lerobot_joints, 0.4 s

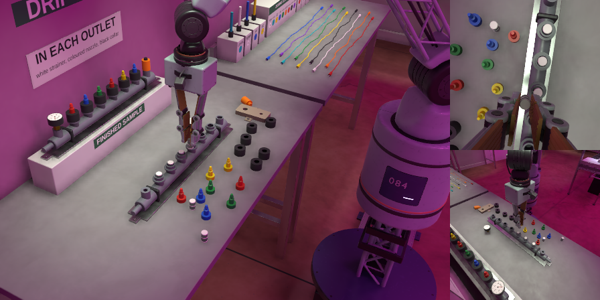R joints 55 34 109 1 37 -56, 452 -590 138, 2 0 -100, 0 -100 0, 17. Torso joints 132. Base. Camera 1437 -3 919, -73 -35 -59, -46 89 4
{"j1.pos": 54.8, "j2.pos": 34.1, "j3.pos": 108.5, "j4.pos": 1.3, "j5.pos": 36.8, "j6.pos": -56.0, "grip.pos": 9, "t1.pos": 132.0, "forward.pos": 0.0, "left.pos": 0.0, "turn_left.pos": 0.0}

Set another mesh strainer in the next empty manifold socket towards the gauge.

{"j1.pos": 58.5, "j2.pos": 33.9, "j3.pos": 109.2, "j4.pos": -0.2, "j5.pos": 36.8, "j6.pos": -58.5, "grip.pos": 8, "t1.pos": 131.9, "forward.pos": 0.1, "left.pos": 0.0, "turn_left.pos": 0.0}
